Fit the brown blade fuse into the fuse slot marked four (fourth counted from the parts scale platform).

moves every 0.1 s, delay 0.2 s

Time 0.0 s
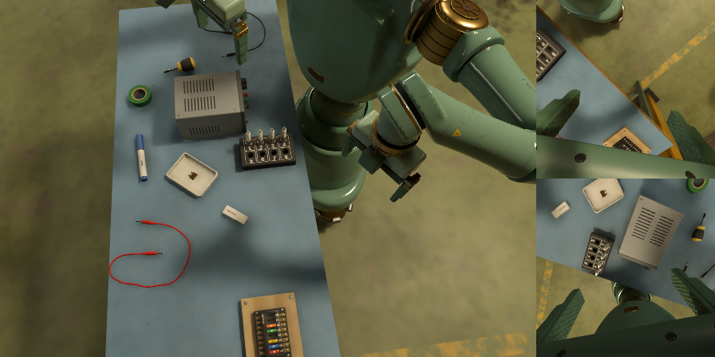C567 R475645384500600501433500575110e446598450 L544662323500600500566500425110e611633315

hold
B500501497
B500503488
B500506475
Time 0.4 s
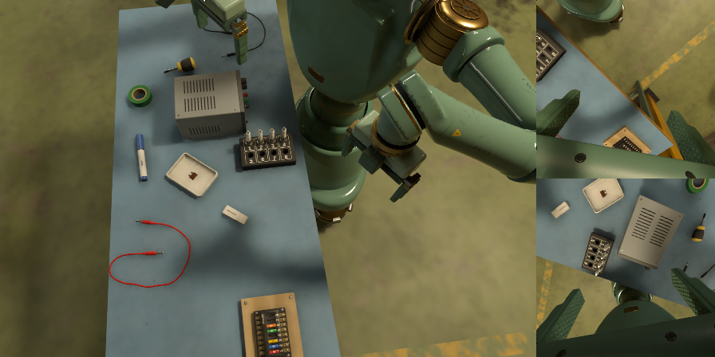C567 R475645384501600501434500575110e446598450 L543662323500600500566500425110e611633315

R500500500 B499509463
B499512453
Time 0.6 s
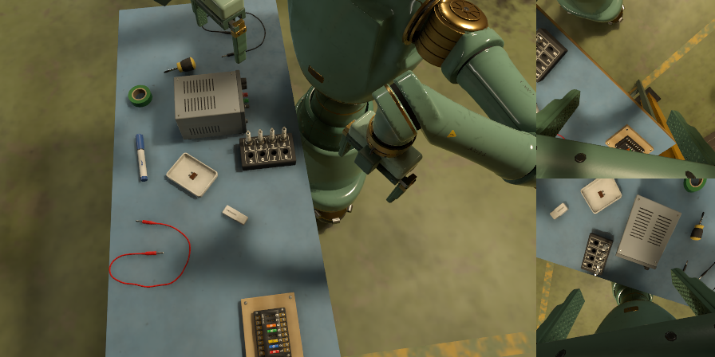C567 R473645387501600501437500578110e447598453 L538662323500600500562500422110e607633312

L501499501 B500515443
B500517436
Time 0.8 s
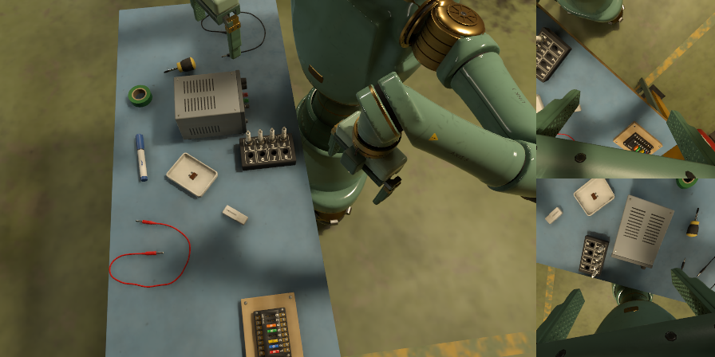C567 R471645392501600501444500583110e450598459 L531662323500600500556500417110e599633307

B500518430
B500519425
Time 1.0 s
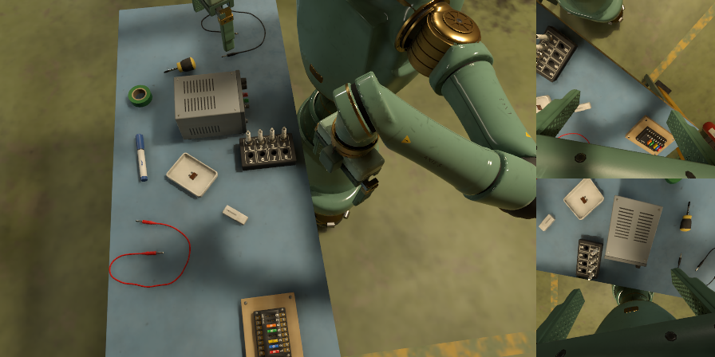C567 R469645396501600501450500587110e454598467 L524662323500600500549500413110e588633301

B500520423
B500519424
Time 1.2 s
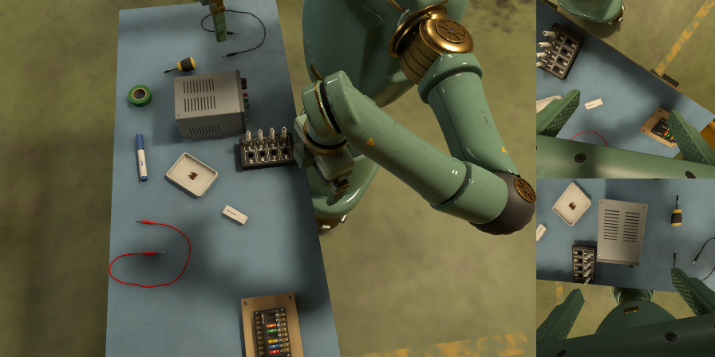C567 R467645404501600501460500592110e460598476 L513662325501600500539500408110e574633296

R501499500 B500519426
B499518431
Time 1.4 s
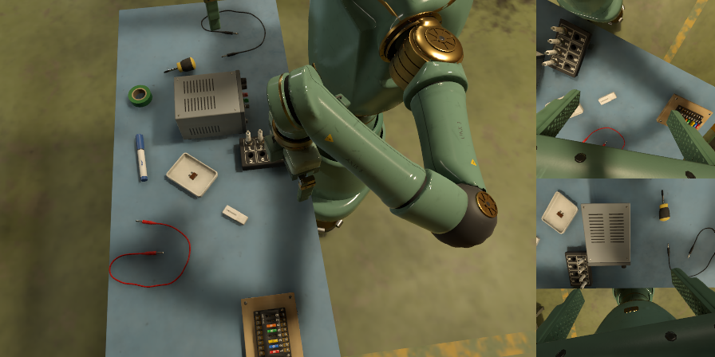C567 R465645413501600500474500597110e467598484 L499662328501600500525500403110e560633292

B499516437
B500514445
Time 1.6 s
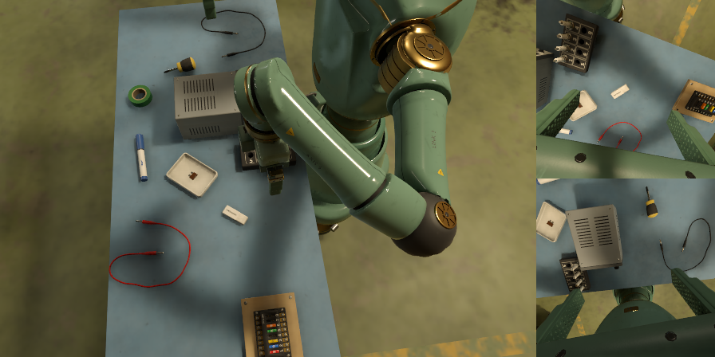C567 R465645418501600500482500598110e474598490 L492662331501600500518500402110e546633289

B500511456
B500509466
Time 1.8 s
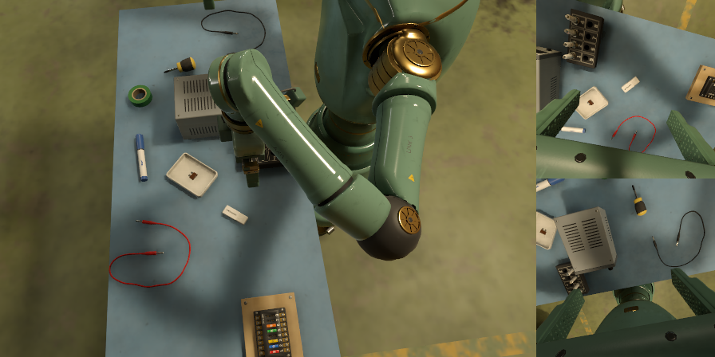C567 R466645425501600500492500600110e481598495 L484662336501600500508500400110e535633289

B500506478
B500502490
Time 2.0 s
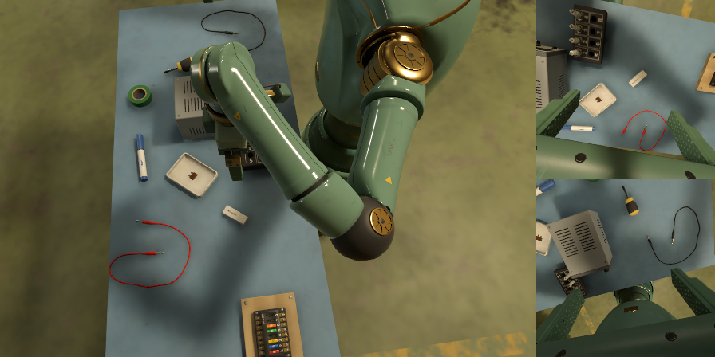C567 R466645428501600500496500600110e485598498 L480662338501600500504500400110e528633289

hold
hold
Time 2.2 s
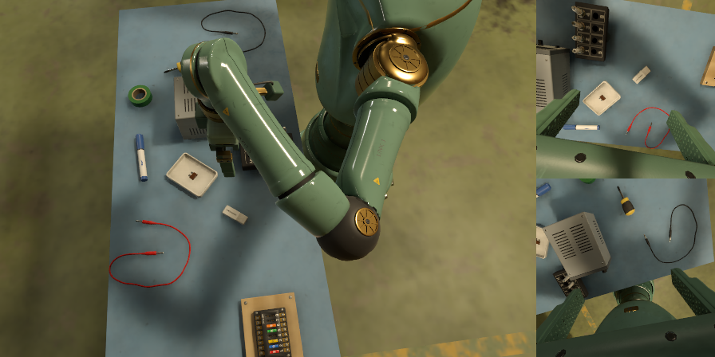C567 R466645429501600500497500600110e486598498 L479662339501600500502500400110e525633289

hold
hold
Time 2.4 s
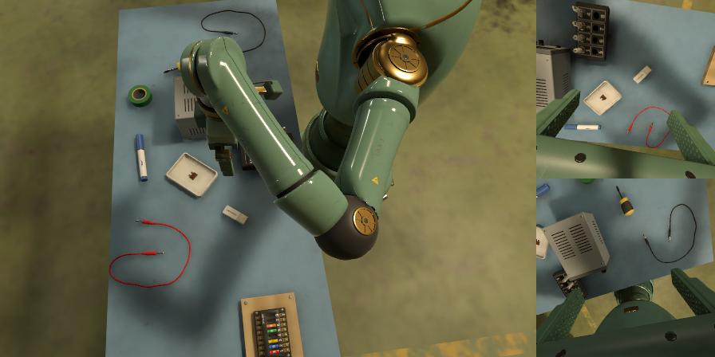C567 R466645429501600500497500600110e486598499 L479662339501600500502500400110e525633289

L492508503500504500460
L482517507500509500460e487503505
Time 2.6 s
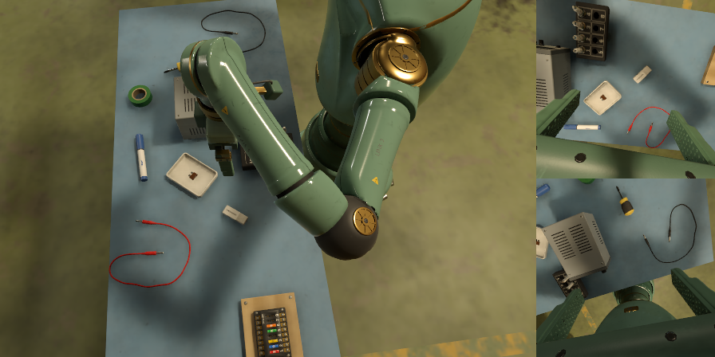C567 R466645429501600500497500600110e486598498 L479662339501600500501500400110e525633289

L472527510500513500460e480510508
L467535511500516501467
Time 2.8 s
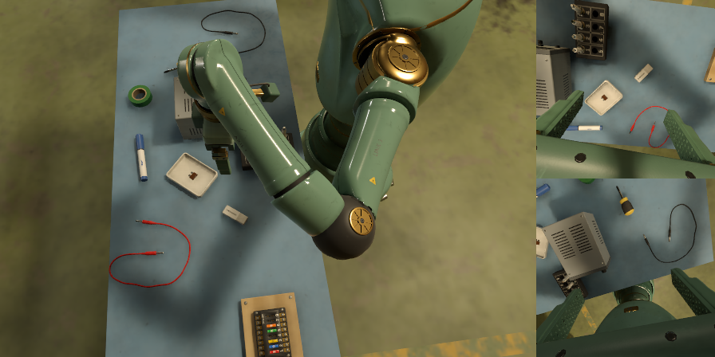C567 R466645429501600500497500600110e486598498 L475666340501600500496500400071e522634290

L467540511499517501500
L469542510499517501500
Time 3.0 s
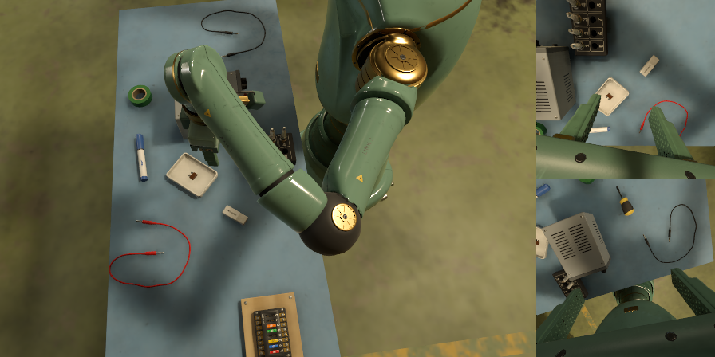C567 R466645429501600500497500600110e486598498 L468673342501600500484500401038e517638292

L474545509500518501500
L478547508500517501500
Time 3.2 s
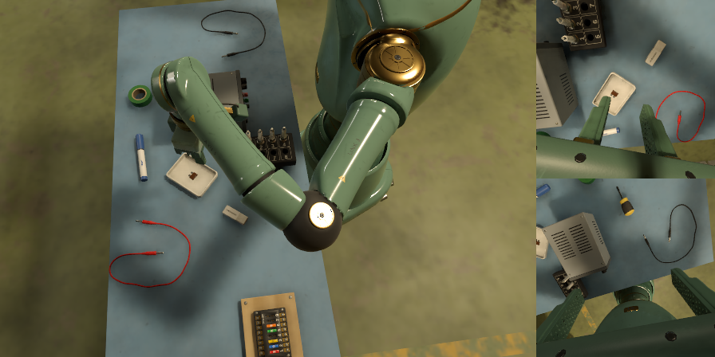C567 R466645429501600500497500600110e486598498 L461683345501600500472500404038e512643295

L484544505500515501500
L490538503500513501500
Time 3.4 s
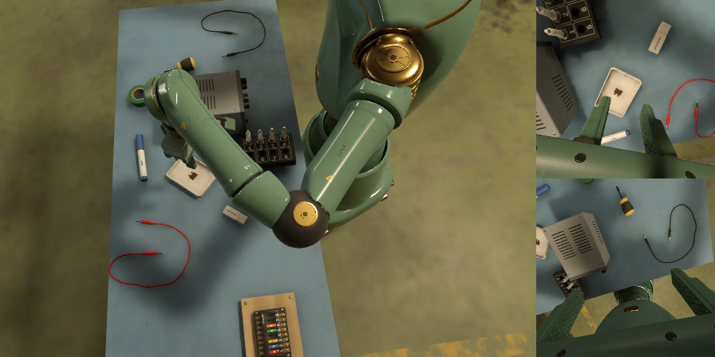C567 R466645429501600500497500600110e486598498 L456693346501600500459500409038e508650297

L496529502500509502500
L499520501500505502500
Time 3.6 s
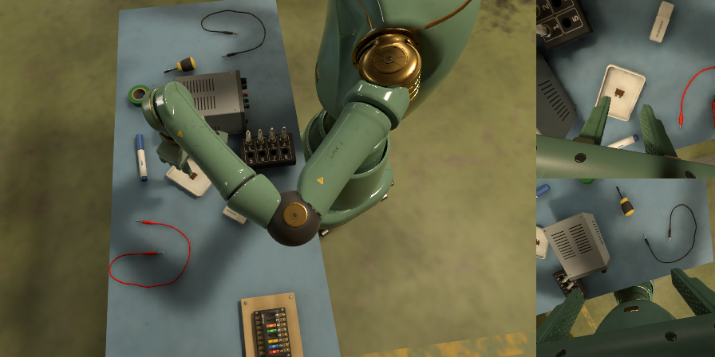C567 R466645429501600500497500600110e486598498 L454702347501600500451501413038e508655299

L500510500500503501500
hold
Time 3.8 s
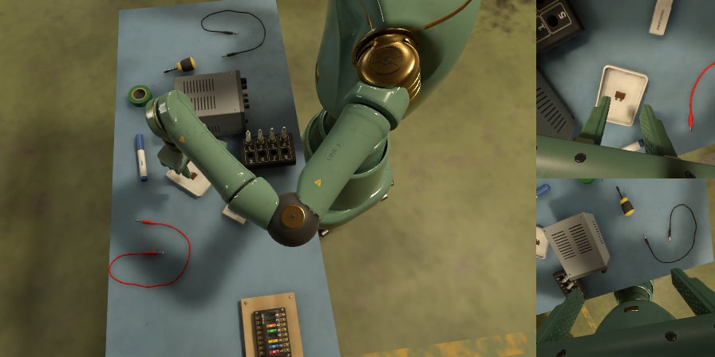C567 R466645429501600500497500600110e486598498 L454707347500600500447500415038e508658299

L500500500500500500500
hold
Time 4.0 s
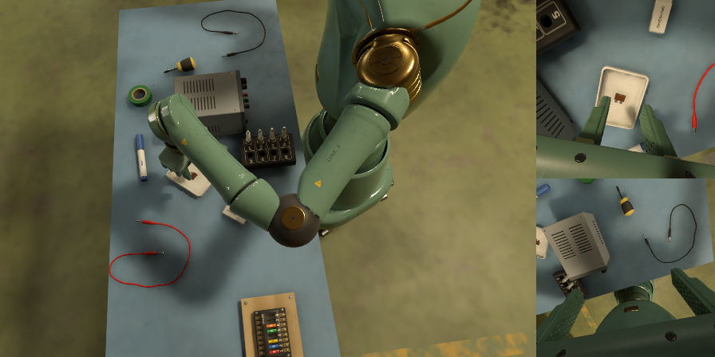C567 R466645429501600500497500600110e486598498 L453707347500600500446500416038e508658299

L500501500500500500492
L499508502500501500500
L498516504500503500500e500513505
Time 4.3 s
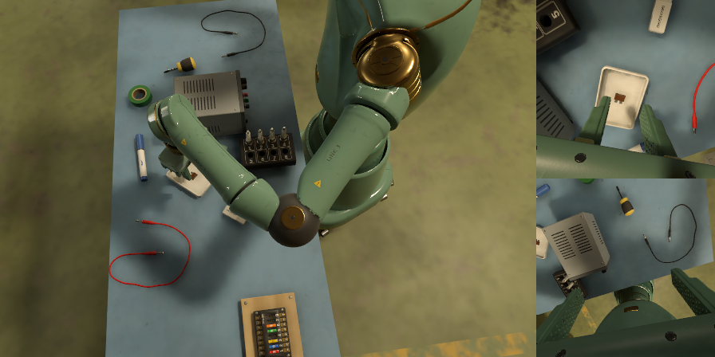C567 R466645429501600500497500600110e486598498 L453707347500600500446500416031e508658299

L498521504500504500500
L498523503500503500500
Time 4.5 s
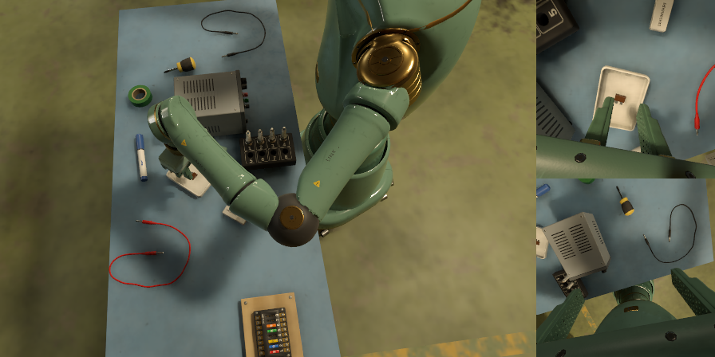C567 R466645429501600500497500600110e486598498 L453711348500600500444500417030e508661300

L499523503500502500500
L499522503
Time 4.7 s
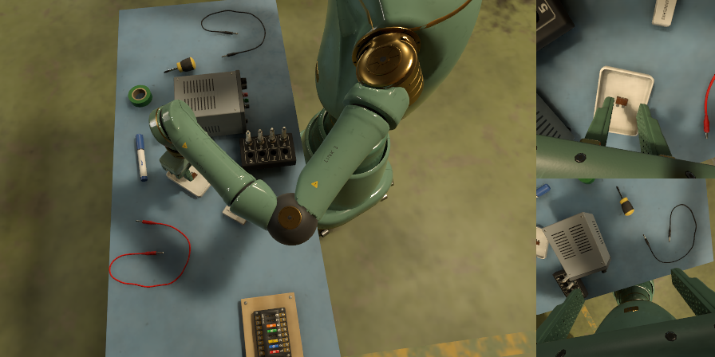C567 R466645429501600500497500600110e486598498 L452716349501600500442501418030e508664302

L499518502500501501500
L500513501
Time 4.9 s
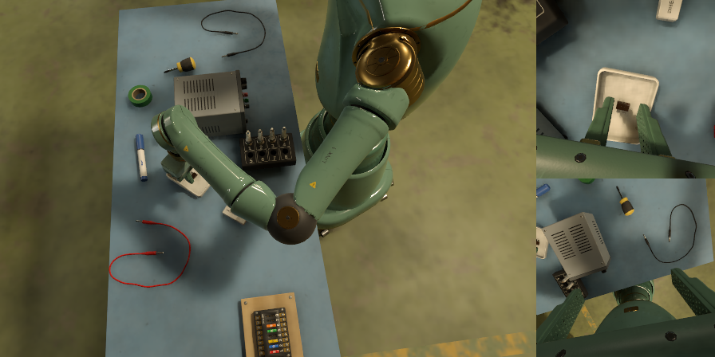C567 R466645429501600500497500600110e486598498 L452722350501600500442501419030e508667303

L500509500
L500505500
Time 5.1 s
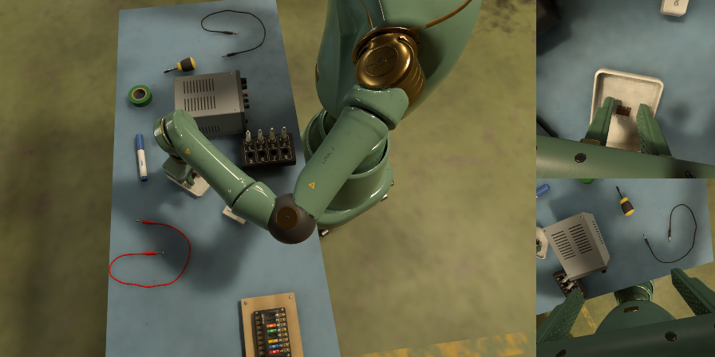C567 R466645429501600500497500600110e486598498 L452724350500600500441500419030e508668303

L500502500
hold
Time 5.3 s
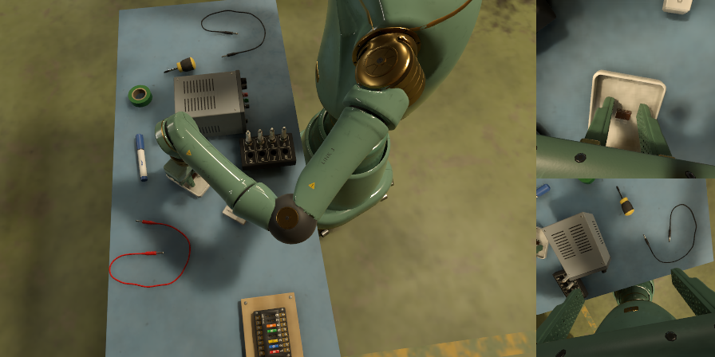C567 R466645429501600500497500600110e486598498 L452726350500600500441500419030e508669303

hold
hold
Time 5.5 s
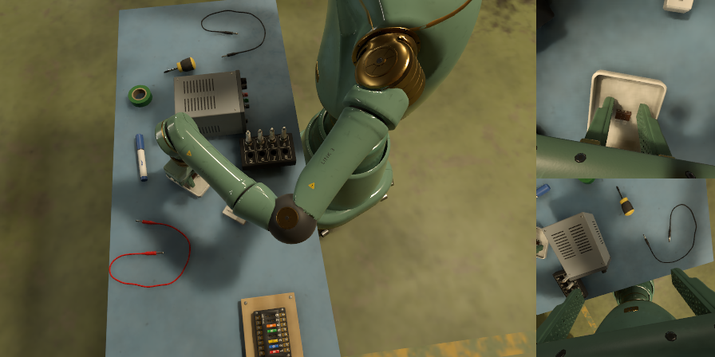C567 R466645429501600500497500600110e486598498 L452726350500600500441500419030e508669303

hold
L501500500500500500497
L501500500500500500496
L501499500500500500497
hold
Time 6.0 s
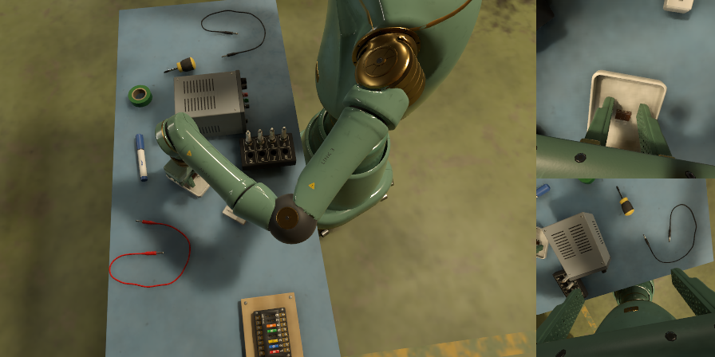C567 R466645429501600500497500600110e486598498 L452726350500600500441500419026e508669303

L500500500499500500497
hold
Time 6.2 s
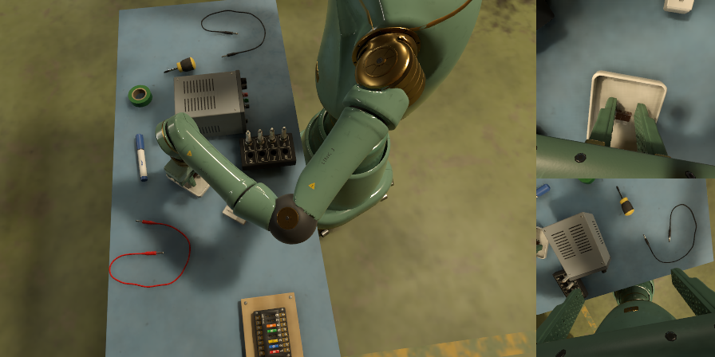C567 R466645429501600500497500600110e486598498 L452726350500600501441500419024e508669303

L500499501500500500497
hold
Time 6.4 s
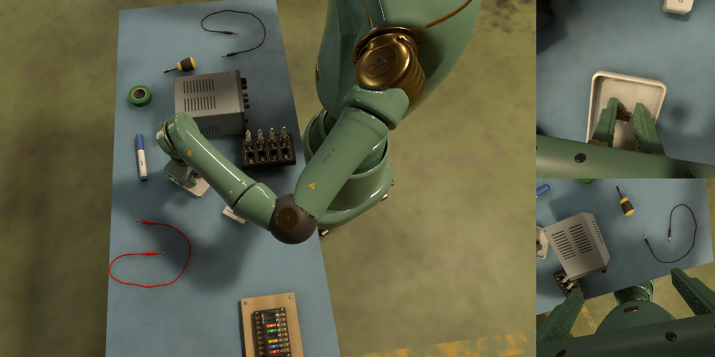C567 R466645429501600500497500600110e486598498 L452726350500600500441500419021e508669304

L500500500500500500497
hold
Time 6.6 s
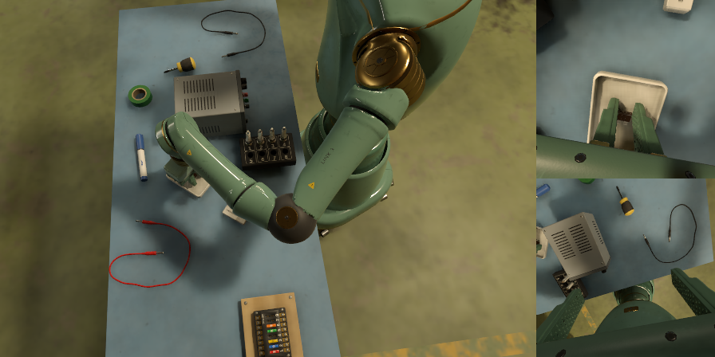C567 R466645429501600500497500600110e486598498 L452726350500600500441500419019e508669304

L501499500
L501499500500500500496
L501500500500500500508
hold
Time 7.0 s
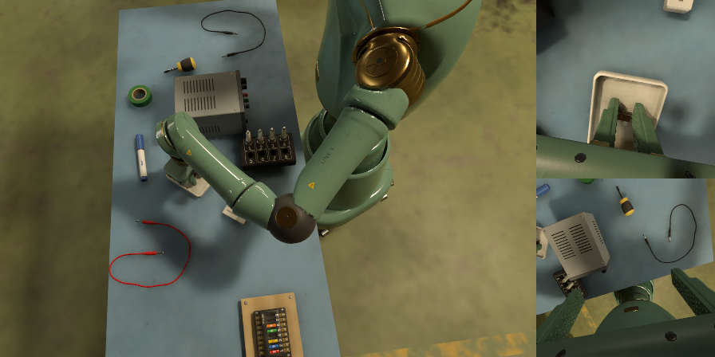C567 R466645429501600500497500600110e486598498 L452726350500600500441500419019e508669304

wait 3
L501487498
L503473495499501499500
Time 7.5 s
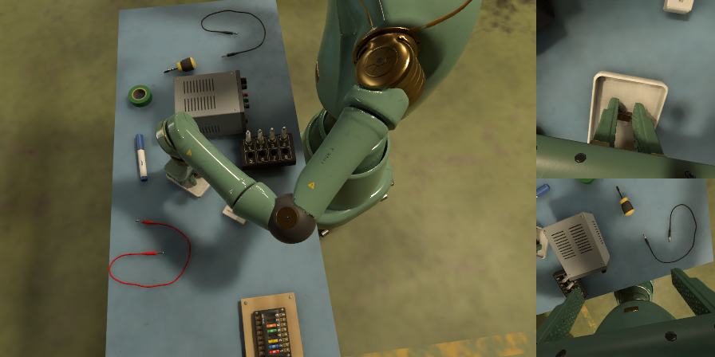C567 R466645429501600500497500600110e486598498 L452726350500600500441500419019e508669304

L506460490497505498500
L510453483494509496500
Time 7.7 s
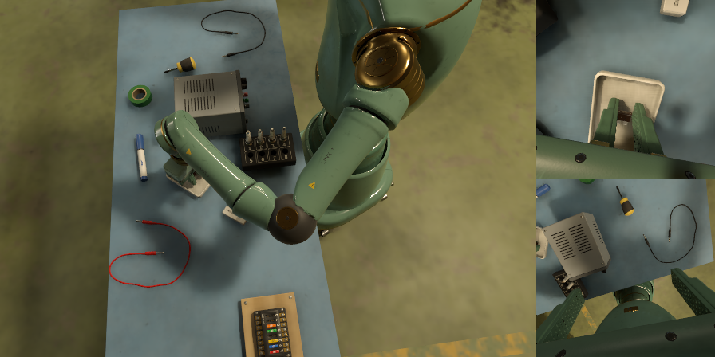C567 R466645429501600500497500600110e486598498 L452720349500600499441500420019e508666302

L514452476492511494500
L518457469491511494500
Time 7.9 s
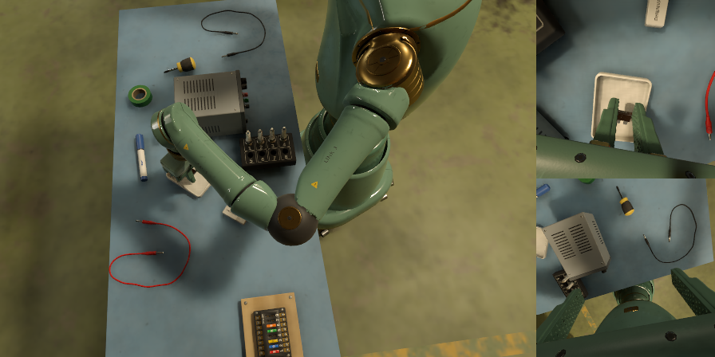C567 R466645429501600500497500600110e486598498 L454710345502600495435498424019e508660300

L521465462491511494500
L524472457491512494500
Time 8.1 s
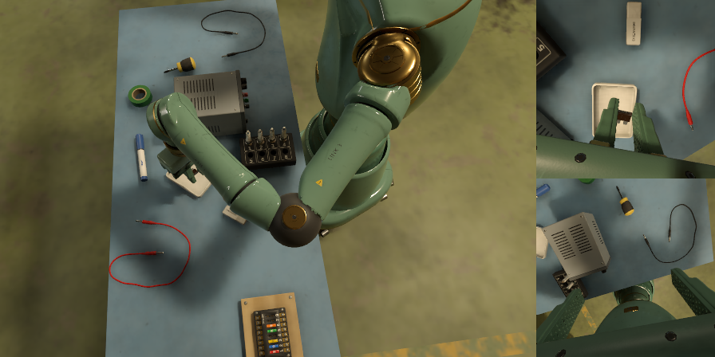C567 R466645429501600500497500600110e486598498 L458701339505599488429496430019e510653297

L527479453491512494500
L528486451491511494500
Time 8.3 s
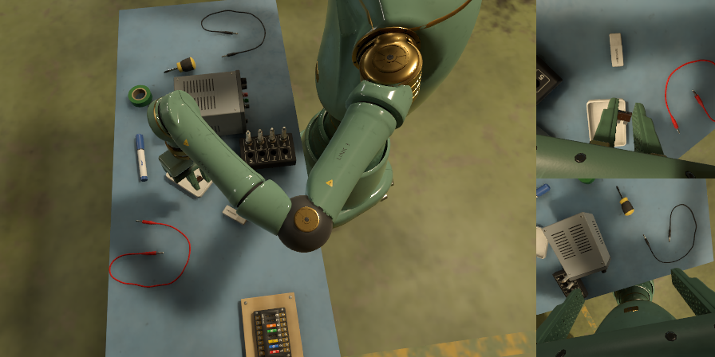C567 R466645429501600500497500600110e486598498 L463695329508598481423494437019e515649294

L528492450491511494500
L528496450491511494500
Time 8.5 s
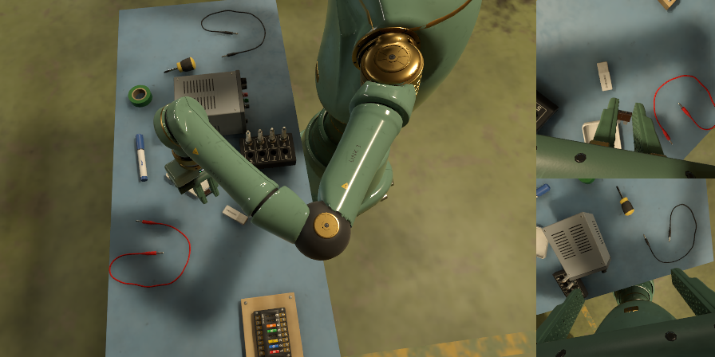C567 R466645429501600500497500600110e486598498 L469692319510596474417493444019e522646290

L529500449491511494500
L529501449491511494500
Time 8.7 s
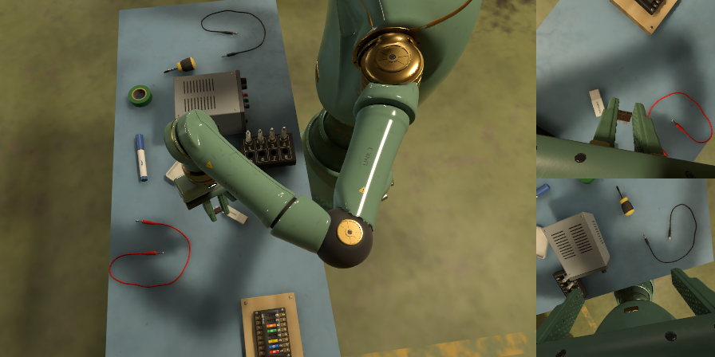C567 R466645429501600500497500600110e486598498 L475691308511594468413494452019e530645287

L529503450491512495500
L528505450491512495500
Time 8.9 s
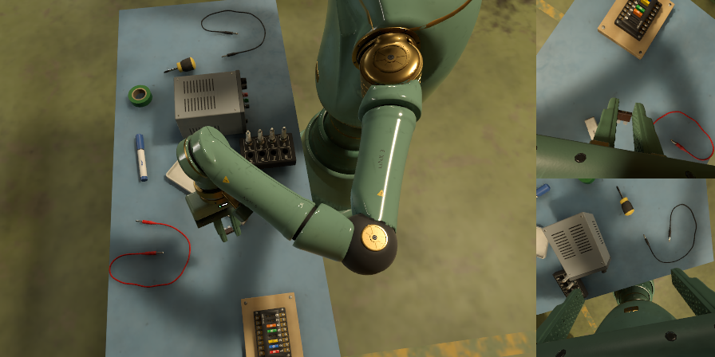C567 R466645429501600500497500600110e486598498 L483691295512591459408495462019e539644285

L528507451491511495500
L526509453492510495500
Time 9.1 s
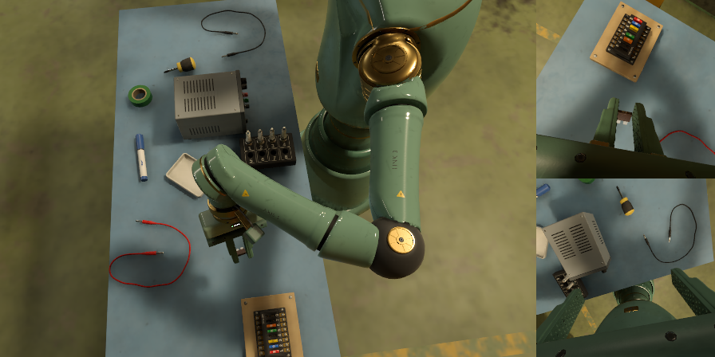C567 R466645429501600500497500600110e486598498 L487693286512588454405496468019e549641284

L523512459492510496500
L519513466494508497500
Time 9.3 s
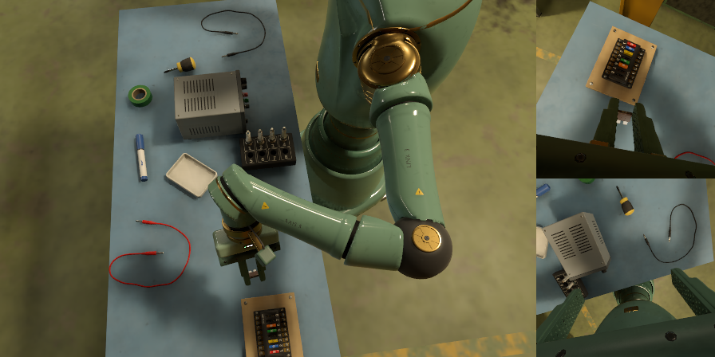C567 R466645429501600500497500600110e486598498 L493695276511585448403498476019e556638284

L514512476496505498500
L510510484
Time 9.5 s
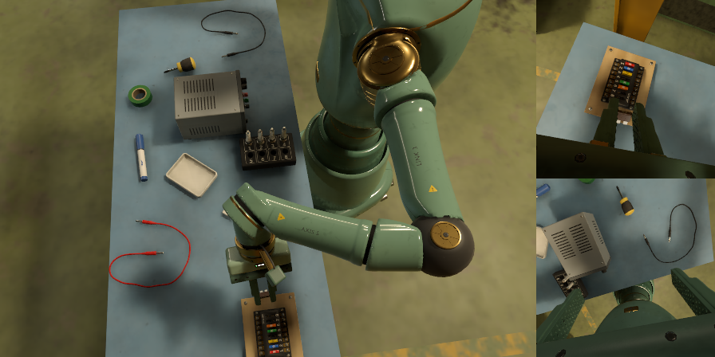C567 R466645429501600500497500600110e486598498 L498698267510582443401500483019e562637284

L505506492
hold
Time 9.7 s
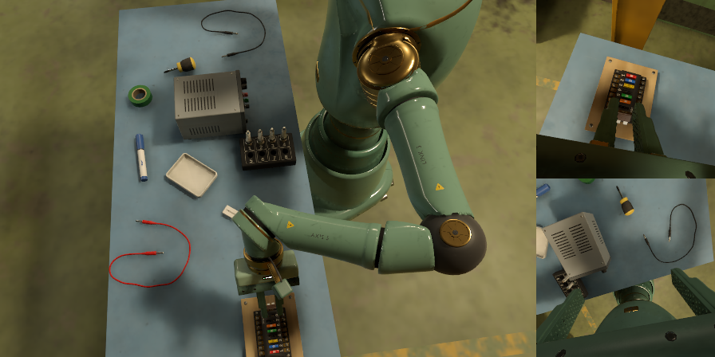C567 R466645429501600500497500600110e486598498 L500701264510581442401500484019e564636285

L500499500500500500500
hold
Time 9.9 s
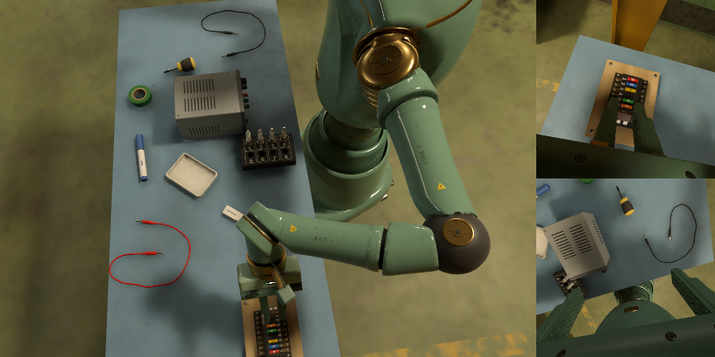C567 R466645429501600500497500600110e486598498 L500701264509581442401500484019e564636285

L500500499
L500504490500501500500
L500509481500502500500
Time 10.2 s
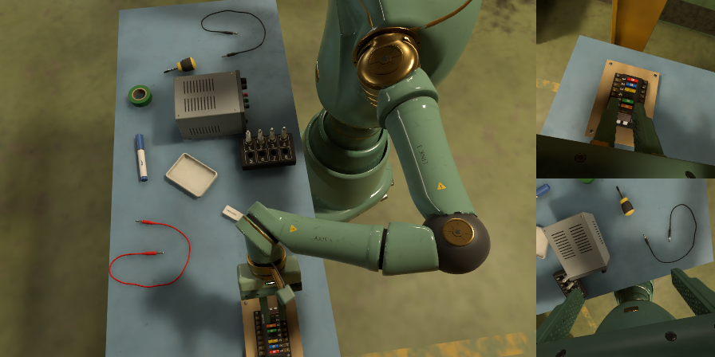C567 R466645429501600500497500600110e486598498 L500701263509581442401500484019e564636285

L500513478500503500500
L499515479500503500500
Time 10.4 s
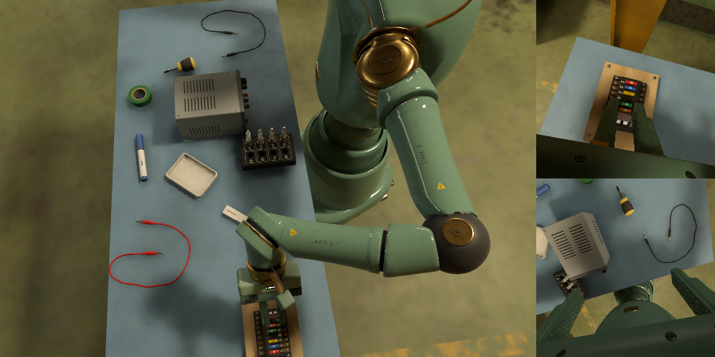C567 R466645429501600500497500600110e486598498 L500703260509581442401500485019e564636285

L499515485
L499514491
